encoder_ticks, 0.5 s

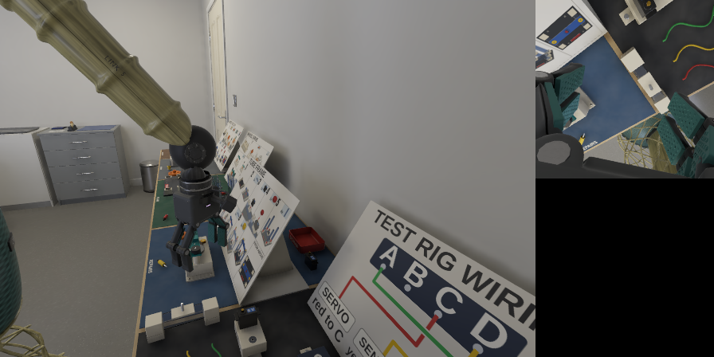R joints 166 4 -17 126 0 -40 52, 546 -370 171, -1 0 -100, -94 -35 1, 94. Torso joints 510. Camera 356 -850 520, 58 74 -34, 79 -61 1
3936,2092,1859,3480,2051,1591,2641,94,510

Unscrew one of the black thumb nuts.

3877,1889,1863,3475,2354,1558,3141,46,510
